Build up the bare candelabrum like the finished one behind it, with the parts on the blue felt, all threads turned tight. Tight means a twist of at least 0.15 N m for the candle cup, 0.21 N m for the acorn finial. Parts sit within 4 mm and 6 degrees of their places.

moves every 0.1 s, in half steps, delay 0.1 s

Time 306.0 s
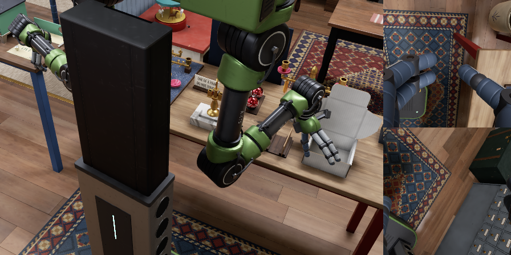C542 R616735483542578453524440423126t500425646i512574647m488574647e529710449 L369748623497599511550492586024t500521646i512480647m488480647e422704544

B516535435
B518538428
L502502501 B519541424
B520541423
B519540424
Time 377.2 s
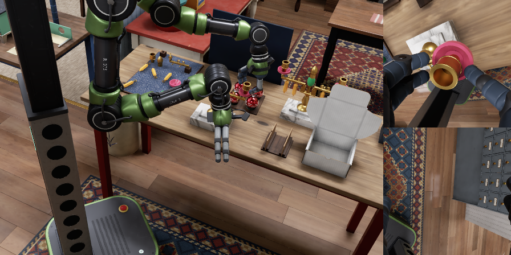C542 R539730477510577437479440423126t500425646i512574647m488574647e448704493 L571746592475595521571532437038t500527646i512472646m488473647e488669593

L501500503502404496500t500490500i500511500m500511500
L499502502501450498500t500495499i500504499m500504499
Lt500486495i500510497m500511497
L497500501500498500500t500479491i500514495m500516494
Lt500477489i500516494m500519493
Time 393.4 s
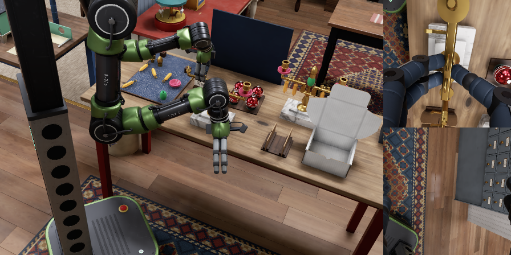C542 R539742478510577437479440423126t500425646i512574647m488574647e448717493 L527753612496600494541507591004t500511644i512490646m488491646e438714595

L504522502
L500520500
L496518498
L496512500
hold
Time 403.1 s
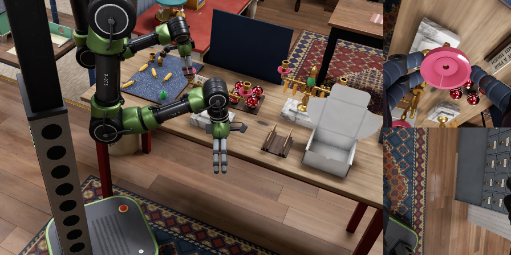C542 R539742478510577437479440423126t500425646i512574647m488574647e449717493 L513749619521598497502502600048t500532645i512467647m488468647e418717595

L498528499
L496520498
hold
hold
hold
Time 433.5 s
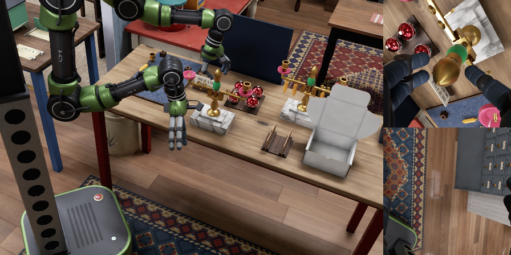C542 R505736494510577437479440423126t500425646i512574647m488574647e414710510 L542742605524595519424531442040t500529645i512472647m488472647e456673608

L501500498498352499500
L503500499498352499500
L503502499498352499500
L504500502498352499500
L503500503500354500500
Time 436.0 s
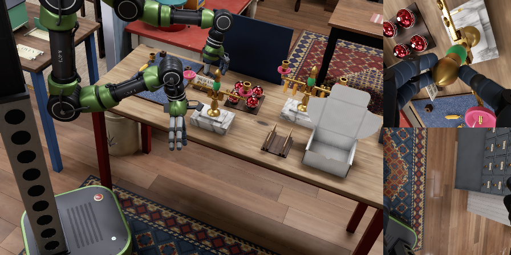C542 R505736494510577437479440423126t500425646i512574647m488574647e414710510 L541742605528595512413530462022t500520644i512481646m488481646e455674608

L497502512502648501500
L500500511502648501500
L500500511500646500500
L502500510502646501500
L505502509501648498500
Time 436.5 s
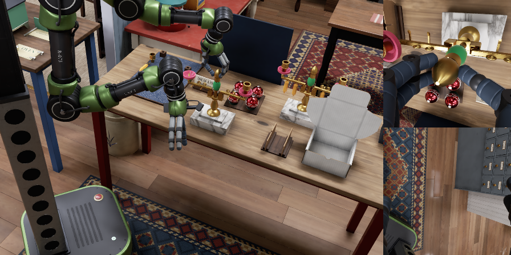C542 R505736494510577437479440423126t500425646i512574647m488574647e414710510 L541742606522595480427530561022t500520644i512481646m488480646e456673609

L506500507501648498500
L507500505501648498500
L507500503501648498500
L506500501501648498500
L505502498501646498500
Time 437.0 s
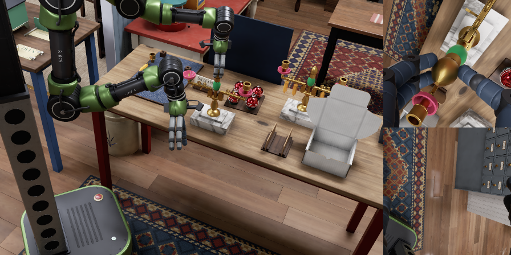C542 R505736494510577437479440423126t500425646i512574647m488574647e414710510 L542742607492595470523531592022t500520644i512481646m488480646e457671609

L506502496501646498500i500508497m500508497
L504500495501646498500
L502500494501640498500
L502500496501598498500
hold
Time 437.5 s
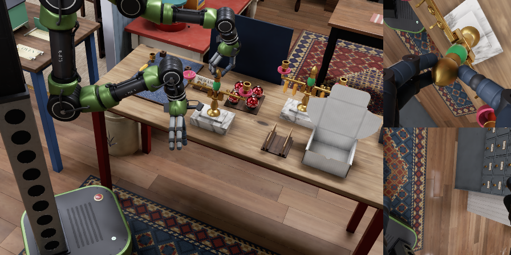C542 R505736494510577437479440423126t500425646i512574647m488574647e414710510 L543742606471595492591530527022t500520644i512481646m488480646e457670608

L498500499498516499500
L497500501
hold
hold
Lt500494498i500507498m500507498
L497500501500490500500t500498499i500502499m500502499
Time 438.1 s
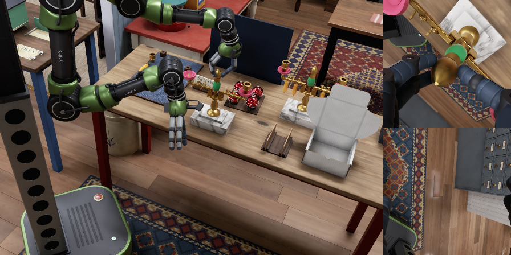C542 R505735494510577437479440423126t500425646i512574647m488574647e414710510 L543742606471595494593530520022t500519644i512480646m488480646e457670608

L495500502500450500500t500501500i500499500m500499500
L494500504500402500500t500502500i500498500m500498500
L491500505500366500500t500503500i500497500m500497500
L491500507500354500500t500504500i500496500m500496500
L489500506502352501500t500506500i500494500m500495500
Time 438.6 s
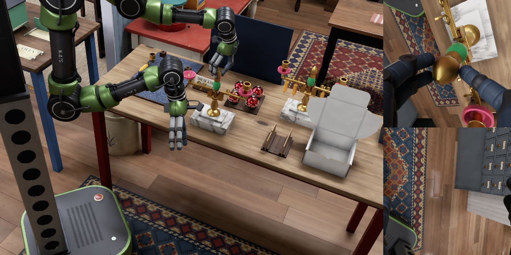C542 R506736494510577437479440423126t500425646i512574647m488574647e414710510 L542742606481595476559530575030t500524644i512477646m488476646e456672609

L489500506502352501500t500506501
L490500504502352501500t500504501i500497500
L490500502500354500500
L492500499500354500500m500499500
L492500499500354500500
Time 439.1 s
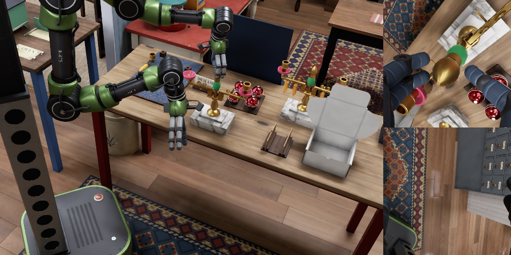C542 R505736494510577437479440423126t500425646i512574647m488574647e414710510 L541742606513595473459530586040t500529645i512472647m488473646e455673609

L493502497500352500500
L493502497500352500500
L493502495499352502500
L496500494499354502500
L498500495499354502500
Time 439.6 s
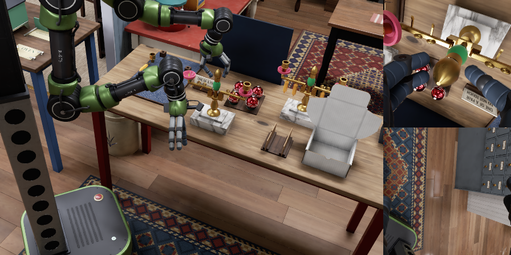C542 R505736494510577437479440423126t500425646i512574647m488574647e414710510 L541742605530595500405530501040t500529645i512472647m488472646e455673608

L498500495500354500500
L500500496500352500500
L500500496500352500500
L503500497498352499500
L503500499498352499500
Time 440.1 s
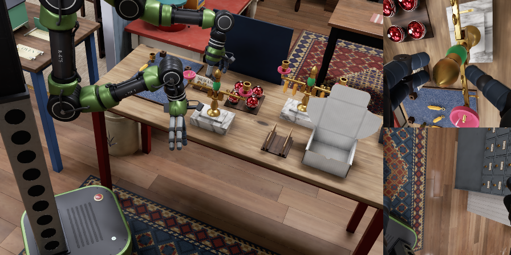C542 R505736494510577437479440423126t500425646i512574647m488574647e414710510 L542742605513595528457531415040t500529645i512472647m488472646e456672608

L504500502499352497500
L504500502500352500500
L503502503500354500500
L503500503499354497500
L502500505501354498500t500496499i500503499m500502499
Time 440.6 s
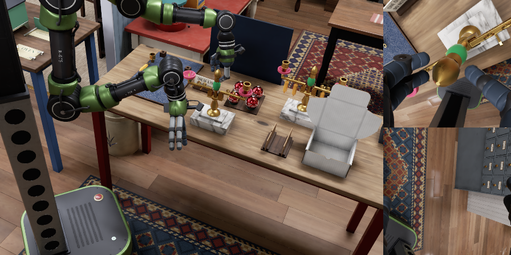C542 R505736494510577437479440423126t500425646i512574647m488574647e414710510 L542742605481595525557531424040t500529645i512472647m488472646e457670608

L500500504499362497500t500497500i500503500m500503500
L500500504499402497500t500489500i500511500m500511500
L499502502501448498500
Lt500496499i500503500m500502500
L496500498500506500500t500494497i500504498m500504498
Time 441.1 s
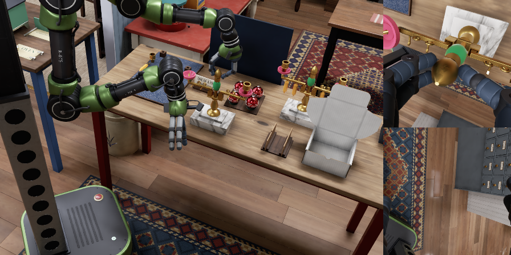C542 R505735494510577437479440423126t500425646i512574647m488574647e414710510 L543742606471595508592531475025t500521646i512480647m488479647e457670608

L494500498500552500500t500490496i500507497m500508497
L493500495500598500500t500494498i500504498m500505498
L492500494500632500500t500494499i500505499m500505499
L489500495500644500500t500492498i500506499m500506499
L488500497498646499500t500493498i500505499m500505499
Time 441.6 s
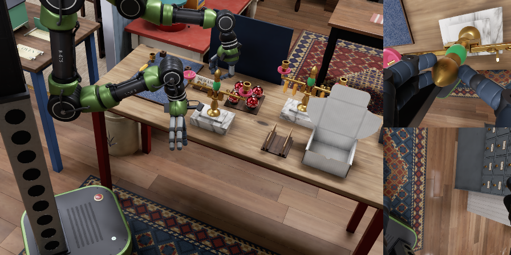C542 R506736494510577437479440423126t500425646i512574647m488574647e414710510 L542742605482595525556531423023t500520645i512480646m488480646e456671608

L487500499499648502500
L488500502499648502500t500492497i500506498m500505498
L488500502499648502500t500490497m500506498
L490500504499646502500t500489497i500507498m500507498
L491500507499646502500
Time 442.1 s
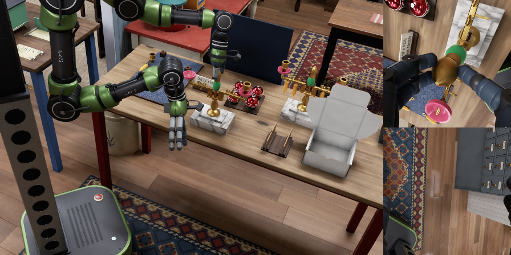C542 R505736494510577437479440423126t500425646i512574647m488574647e414710510 L541742605514595527455531416023t500520645i512481646m488480646e455673608

L492500509499646502500t500490497
L493500510500648500500
L495500511500648500500
L498500510502648501500
L500500511502646501500
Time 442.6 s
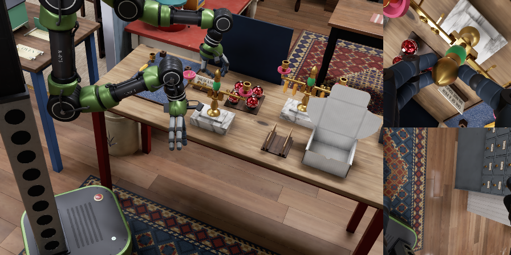C542 R505736494510577437479440423126t500425646i512574647m488574647e414710510 L541742606530595498405530503022t500520645i512481646m488480646e455673609

L502500510503646499500
L502500510501648498500
L505500509501648498500
L506500507501648498500
L507500503503648499500
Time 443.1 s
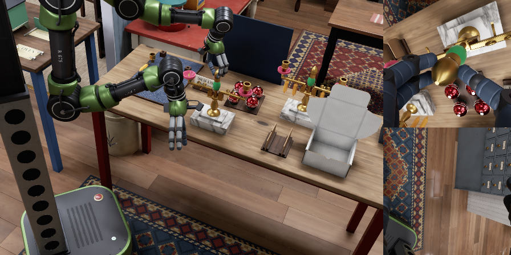C542 R505735494510577437479440423126t500425646i512574647m488574647e414710510 L541742606512595472461531587022t500520645i512481646m488480646e456672609

L506500501501648498500
L507500499501648498500
L505500498501646498500
L504500495501646498500
L502500494500646500500
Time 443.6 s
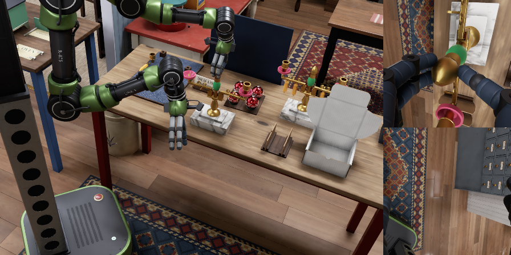C542 R505736494510577437479440423126t500425646i512574647m488574647e414710510 L542742606480595477561531573022t500520645i512481646m488480646e457671609

L502500494500640500500
L500500496501598498500
L499500497499550497500
Lt500495498i500506498m500505498
hold
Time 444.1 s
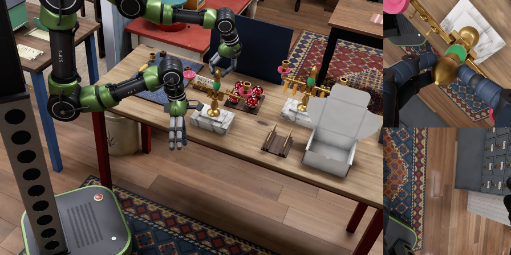C542 R505735494510577437479440423126t500425646i512574647m488574647e414710510 L543742606471595494593530521023t500520645i512480647m488480646e457670608

Lt500493498m500506498
L498500499500500500500t500494498i500505498m500505498
Lt500498500i500502500m500502500
L497500501500494500500t500501500i500499500m500499500
L495500502500452500500t500502500i500498500m500498500
L494500504500404500500t500504500i500497500m500497500
L493500506500368500500t500504500i500496500m500496500
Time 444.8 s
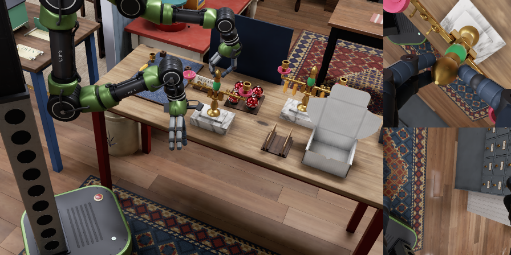C542 R505736494510577437479440423126t500425646i512574647m488574647e414710510 L543742606472595489589530535027t500522645i512478647m488478646e457671608

L492502508500354500500t500507500i500494500m500495500
L491502507500352500500
L490502504500352500500t500503500
L490500502502352501500
L491500501502352501500m500499500
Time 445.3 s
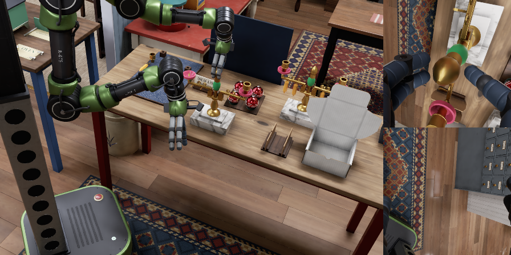C542 R505736494510577437479440423126t500425646i512574647m488574647e414710510 L542742606496595469511531595039t500529645i512472647m488473646e456672609

L492500499502354501500
L490500498500354500500
L491500496500354500500
L493500497500352500500
L495500496500352500500
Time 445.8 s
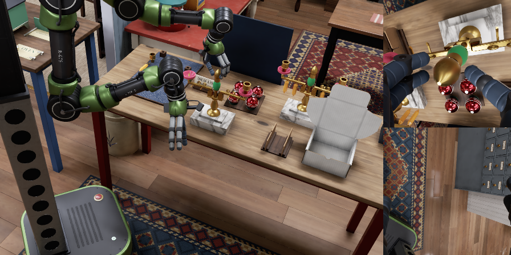C542 R505736494510577437479440423126t500425646i512574647m488574647e414710510 L541742606526595484420530551040t500529645i512472647m488472646e455673608

L495502496500354500500
L496502494499354502500
L498500495499354502500
L500500496500352500500
L502500496500352500500
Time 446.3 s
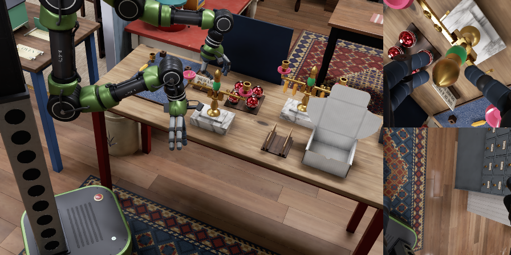C542 R505736494510577437479440423126t500425646i512574647m488574647e414710510 L541742605526595516418530451040t500529645i512472647m488472646e456672608

L501500498498352499500
L503500499498352499500
L502502501498352499500
L504500502501352498500
L503500503501354498500
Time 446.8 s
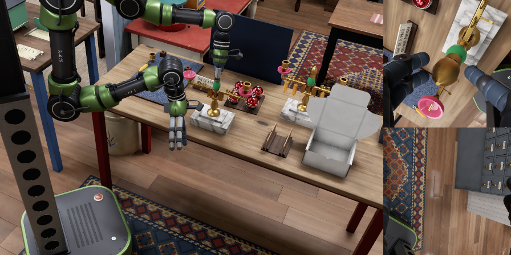C542 R505736494510577437479440423126t500425646i512574647m488574647e414710510 L542742605496595530508531405040t500529645i512472647m488472646e457671608

L503500503501354498500t500501500i500501500
L502500505499354497500t500497499i500503499m500503499
L502500505499360497500t500497500i500504500m500503500
L501500503499402497500t500489501i500511500m500511500
L500502500501450498500t500492501i500507500m500507501
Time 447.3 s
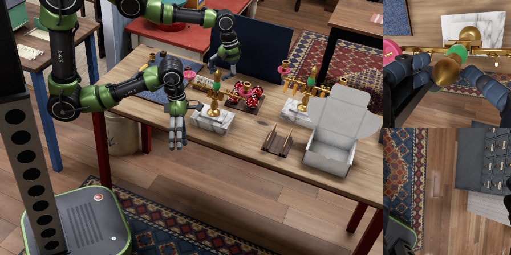C542 R505736494510577437479440423126t500425646i512574647m488574647e414710510 L543742606471595512588531463035t500526645i512475646m488474646e457670608

Lt500497499i500503499m500503499
L496500498500506500500t500494497i500506498m500505498
L494500498500550500500t500490496i500509497m500509497
L493500495500598500500t500491497
L492500494500632500500t500491497i500509497
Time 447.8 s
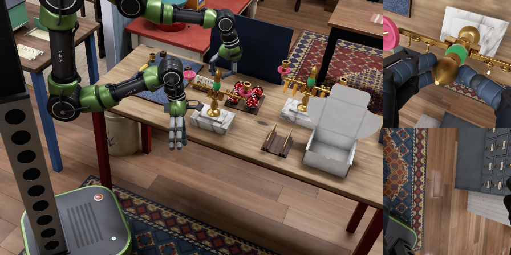C542 R505736494510577437479440423126t500425646i512574647m488574647e414710510 L543742605472595513587531461023t500520644i512481646m488480646e457671608

L491500496499644502500t500490497
L491500496497646501500
L490500498497648501500i500508498
L489500500498648499500
L490500502500648500500
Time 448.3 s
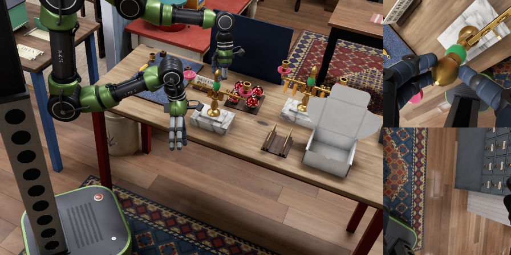C542 R505736494510577437479440423126t500425646i512574647m488574647e414710510 L542742605498595530506531405022t500520644i512481646m488480646e456672608

L490500504500646500500
L491500505499646502500
L492500508499646502500
L494500508499648502500
L496500509500648500500
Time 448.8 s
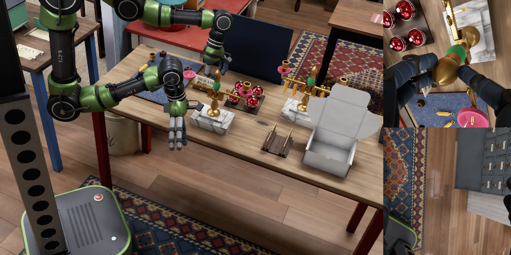C542 R505736494510577437479440423126t500425646i512574647m488574647e414710510 L541742605526595515417530452022t500520644i512481646m488481646e455673608

L498500510502648501500
L499500508502646501500
L501500509502646501500
L503500508500648500500
L504500506501648498500
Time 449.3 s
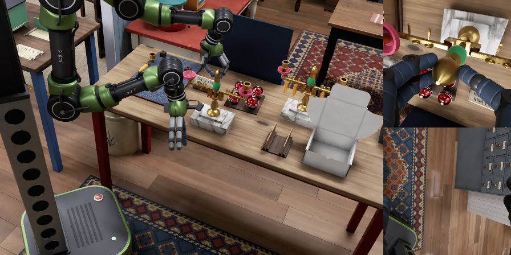C542 R505736494510577437479440423126t500425646i512574647m488574647e414710510 L541742606524595483420530553022t500520644i512481646m488481646e456672609

L505500504501648498500
L506500502501648498500
L506500501501648498500
L506500501501648498500
L505500498501648498500
